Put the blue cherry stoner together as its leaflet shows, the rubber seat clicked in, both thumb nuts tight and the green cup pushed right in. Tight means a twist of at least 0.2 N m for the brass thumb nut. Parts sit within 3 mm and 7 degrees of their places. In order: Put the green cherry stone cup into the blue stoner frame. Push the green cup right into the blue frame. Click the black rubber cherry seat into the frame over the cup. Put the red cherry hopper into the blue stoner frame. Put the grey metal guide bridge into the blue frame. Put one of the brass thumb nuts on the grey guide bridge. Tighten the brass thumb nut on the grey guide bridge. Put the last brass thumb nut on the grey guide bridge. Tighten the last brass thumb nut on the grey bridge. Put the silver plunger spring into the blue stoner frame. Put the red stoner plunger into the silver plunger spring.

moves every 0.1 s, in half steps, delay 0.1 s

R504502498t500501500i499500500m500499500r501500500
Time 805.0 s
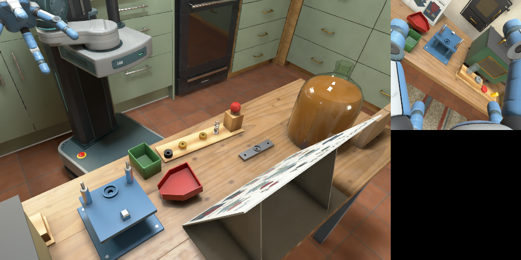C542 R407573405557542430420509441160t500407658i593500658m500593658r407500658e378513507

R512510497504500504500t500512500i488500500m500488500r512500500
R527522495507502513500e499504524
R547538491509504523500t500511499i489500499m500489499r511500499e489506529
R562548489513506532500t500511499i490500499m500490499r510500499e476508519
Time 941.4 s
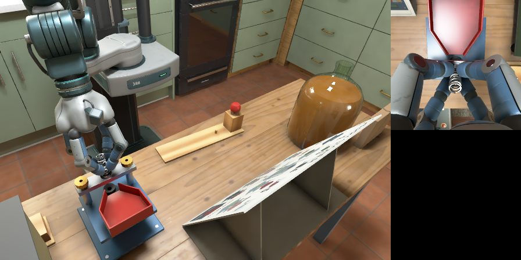C542 R458608343519595476403522511012t500484655i515500655m500515655r485500655e426518419

R505508492522500519500
R507508491524500521500
R509508489526500521500
R507506489526500521500
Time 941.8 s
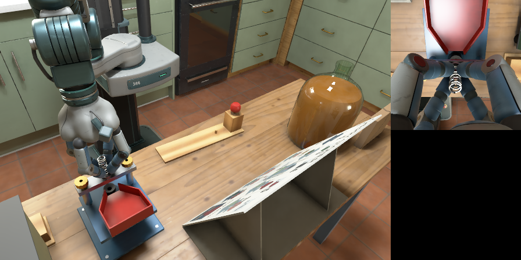C542 R459608342506600493401507513012t500484655i515500655m500515655r485500655e434522409

R507506493517500514500
hold
hold
hold
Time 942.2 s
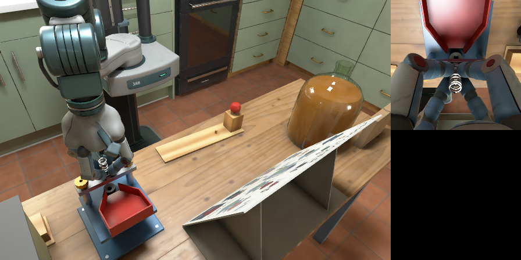C542 R459609342500600500401500514012t500484655i515500655m500515655r485500655e438525405

Rt500505498i489500494m500492496r511500494
Rt500501499i496500498m500497499r504500498
Rt500499500i501500500m500501500r499500500
Rt500497500i503500500m500503500r497500500
Rt500495500i505500500m500505500r495500500
Rt500492501i510500501m500509501r491500501
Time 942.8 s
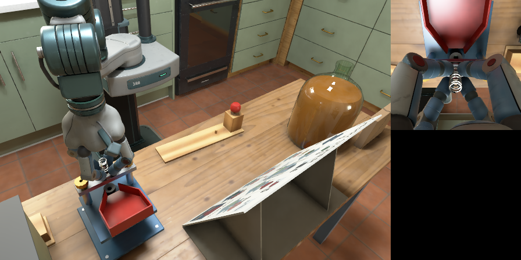C542 R459609342500600500401500514019t500480655i518500656m500518655r481500656e438525405

Rt500494502m500509502
Rt500496502
R500498496t500498501i503500501r497500501
R500480496
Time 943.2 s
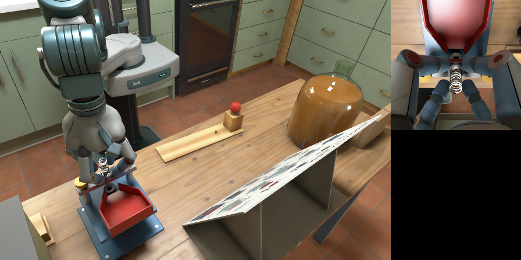C542 R459609342500600500401500513033t500474657i527500657m500526657r474500657e438525405

R504458500500498500500
R517436514496494500500m500501500
R533428532488488499500
R558444561474474497500e468454607
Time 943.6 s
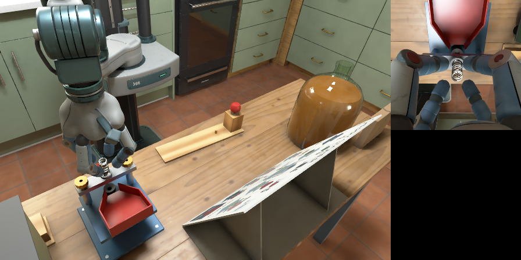C542 R461598344501600497401501511035t500473657i527500657m500527657r473500657e438520412

R577468585462462494500t500493500i506500500m500507500r493500500
R586484598458456493500t500490500i509500500m500509500r490500500
R590494599456454493500r492500500
R590502599457454491500
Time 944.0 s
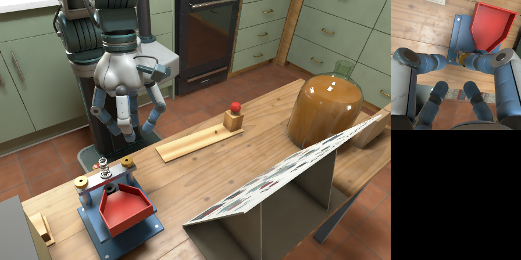C542 R480591363511594468402503478051t500464657i535500657m500535657r465500657e430513435

R585508600459454489500
R586512598465456490500
R588516594475456493500
R590516593492456503500
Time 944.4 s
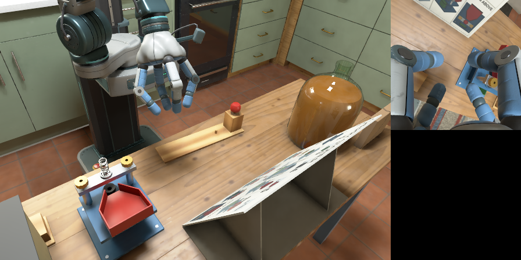C542 R499592384530582451415499447054t500463657i536500657m500536657r464500657e422513441

R590518591510454515500
R592522591523454527500
R593526589528454533500
R593530589528454535500
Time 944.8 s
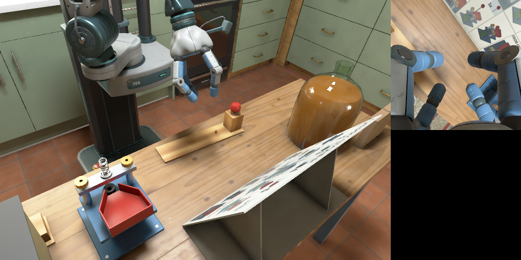C542 R516596401531590468434496425054t500463657i536500657m500536657r464500657e437513438

R591536587526454537500
R584546580522456537500
R575552571521460532500
R555556550517466526500
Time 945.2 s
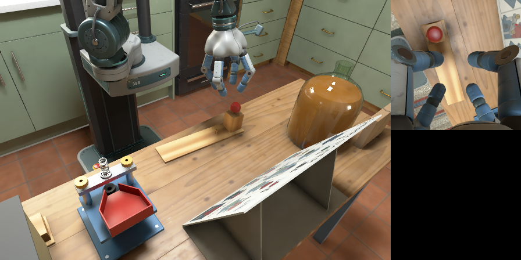C542 R533604420512599492462497407054t500463657i536500657m500536657r464500657e464516435

R533552530512474519500e563524497
R517534512507486511500
R506514503
hold
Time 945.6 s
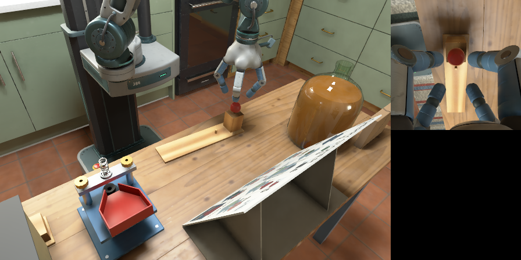C542 R539612426500600500478500403054t500463657i536500657m500536657r464500657e475520433

hold
R504518498
R508536501
R508552503
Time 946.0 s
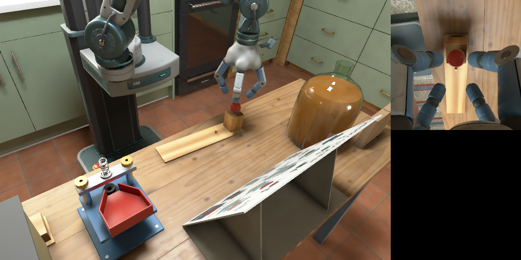C542 R539614426500600500477500403054t500463657i536500657m500536657r464500657e477521433

R506556501t500504500i496500500m500496500r504500500
R504550498
R502538498t500504500
R502522498i495500499m500495499r505500499
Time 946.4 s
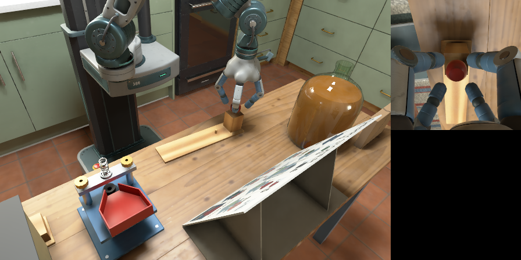C542 R540624426500600500477500403047t500467657i533500657m500533657r467500657e481523433

Rt500499500i499500500m500500501r501500500
Rt500503499i494500498m500494498r506500498
Rt500505500i495500500m500495500r505500500
Rt500510501i491500501m500490501r509500501
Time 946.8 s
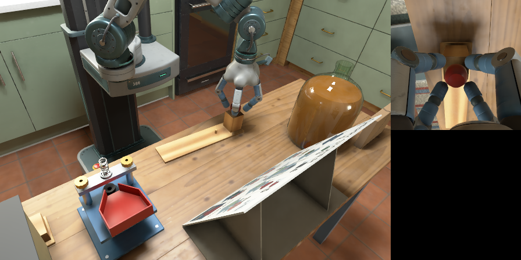C542 R540626426500600500477500403041t500469657i529500656m500529657r471500656e481523433

Rt500502501i501500501m500501501r499500501
Rt500502499i496500498m500495498r504500498
Rt500504496i490500494m500489494r511500494
Rt500512494i480500491m500480491r520500491
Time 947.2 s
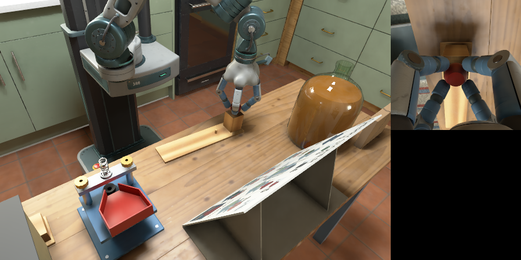C542 R540626426500600500477500403030t500475656i524500656m500524656r475500656e481523433

Rt500511496i482500493
Rr518500493
Rt500506499i488500496m500488496r512500496
Rm500488495
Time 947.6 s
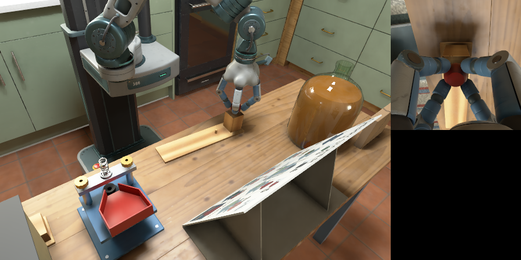C542 R540626426500600500477500403029t500476657i523500657m500524657r476500657e481523433

Rr513500495
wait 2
R502482498
R502458498
R502430498
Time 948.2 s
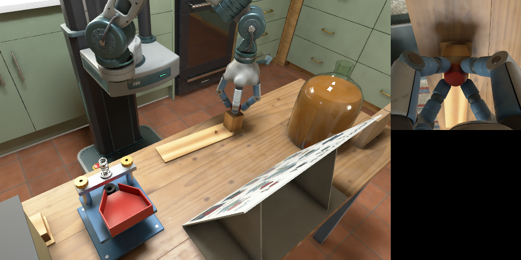C542 R540621426500600500477500403029t500476657i524500657m500524657r476500657e479522433

R498414496500502500500
R484404480496506496500t500507496i486500493m500486493r515500493
R466406460493512491500t500509496i484500492m500484493r517500492
R440424439486526478500t500510495i482500491m500482491r519500491
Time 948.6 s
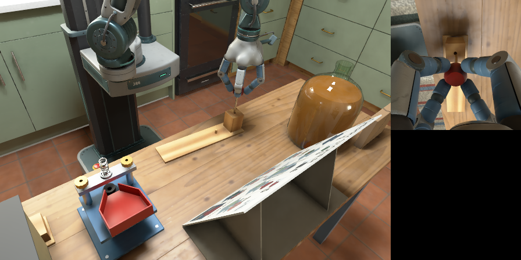C542 R537601423504600497473499404028t500476656i523500657m500523657r476500657e468517434

R422448425481540470500m500482492
R408462419478546465500t500509496i483500492
R406470419476546465500
R406474419474546467500
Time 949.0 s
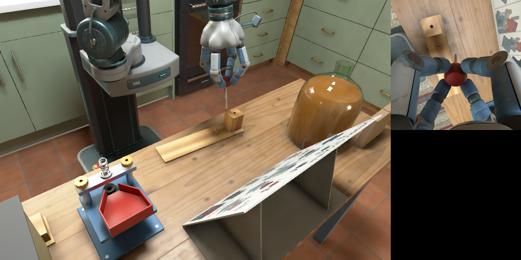C542 R519592407525594478444495417028t500476656i523500657m500523657r476500657e438513438

R406476419472548467500
R407478417473546471500e381510517
R409480417477546475500
R409480417490546485500
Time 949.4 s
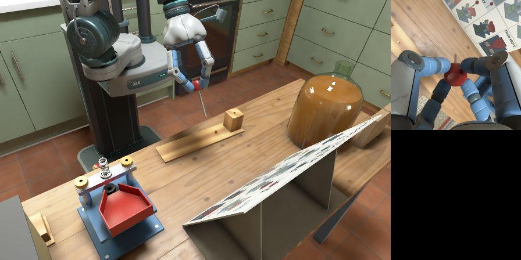C542 R498586389532581451419497442028t500476656i523500657m500523657r476500657e416514442

R413478414505544492500
R414478410524544501500t500507497i485500493m500485493r516500492
R411478412538544506500t500505498i488500495m500488495r513500494
R414478410544544505500t500506498i487500494m500487494r514500494
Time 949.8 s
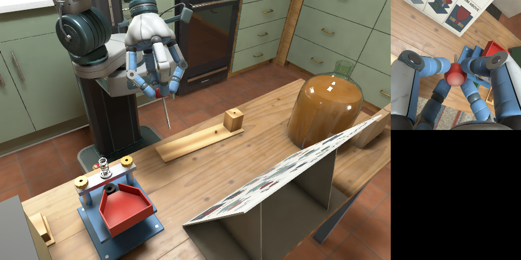C542 R481581374520586452406503467028t500476656i523500657m500523657r476500657e418513446

R414478408544544501500t500507497i485500493m500485493r516500492
R415482412542542499500t500506498i488500494m500488494r513500494
R423486419539538496500i487500494m500487494r514500494
R435492432528530497500t500507497i485500493m500485493r516500493
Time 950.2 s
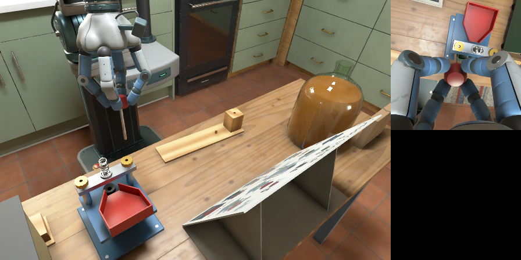C542 R463577357509597478400509499029t500476656i523500657m500523657r476500657e427514431

R449498448518520498500t500509496i483500492m500483492r518500491
R475502471510510499500i482500491r519500491
R493502487t500505498i488500495m500488495r513500494
hold
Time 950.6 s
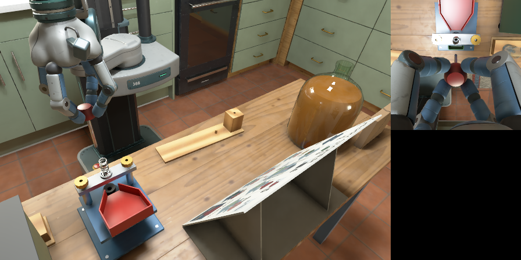C542 R453576349508599489401510513028t500476656i523500657m500523657r476500657e427516421

hold
hold
R511510487496500496500
R519514476494500495500
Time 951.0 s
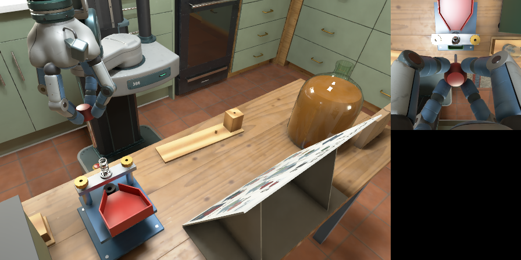C542 R454576349509599489401510513029t500476656i524500657m500524657r476500657e427517421

R519516474498500498500
R519516478502500500500i487500494
R514518483506500503500
R510518487506500505500
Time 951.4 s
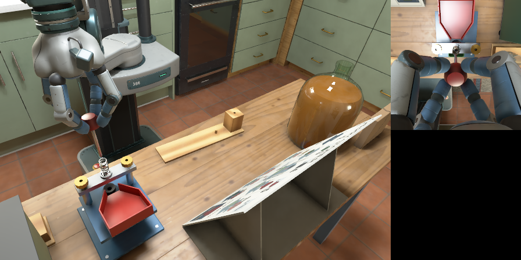C542 R457579344510599489401512513029t500476656i524500657m500524657r476500657e430518416

R510522487507500507500
R509526489509500509500e503508488
R509530489509500509500
R505530491507500507500
